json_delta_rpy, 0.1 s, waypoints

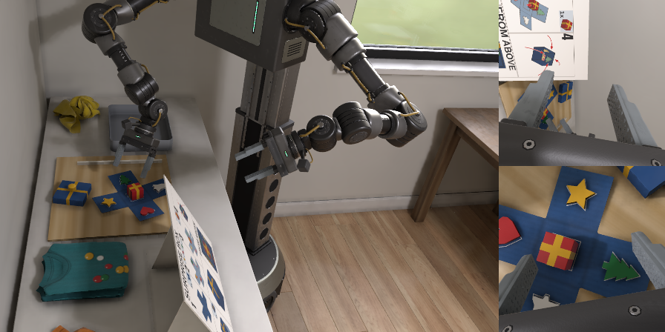R 485 -71 92, 55 14 -82, 25 -97 0, 97. L 486 382 350, 71 -53 -47, 24 -45 86, 56. Base. Camera 1304 975 1040, -68 -48 -56, -65 75 14

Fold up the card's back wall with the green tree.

{"right": {"position": {"x": -6.1, "y": -25.4, "z": -2.8}, "rotation": {"roll": -0.8, "pitch": 4.0, "yaw": 17.6}}, "left": {"position": {"x": 14.9, "y": -54.2, "z": -55.9}, "rotation": {"roll": -12.5, "pitch": 12.4, "yaw": 0.1}}, "base": {"forward": 0.9, "left": 0.0, "turn_left": 0.0}}
